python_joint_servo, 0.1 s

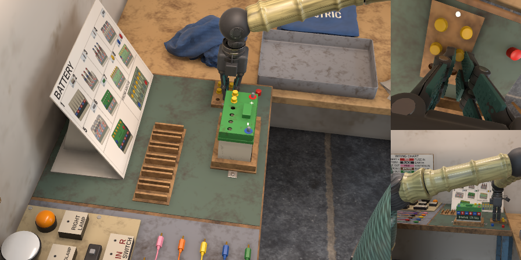R joints 120 59 47 102 -78 -71 -79, 726 -417 35, 0 0 -100, -91 -42 0, 12. Torso joints 605. Camera 124 715 1133, 38 -60 -70, -83 -55 2
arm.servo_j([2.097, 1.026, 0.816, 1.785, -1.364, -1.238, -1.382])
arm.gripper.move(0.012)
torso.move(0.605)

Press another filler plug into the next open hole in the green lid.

arm.servo_j([2.110, 1.028, 0.816, 1.786, -1.358, -1.248, -1.385])
arm.gripper.move(0.000)
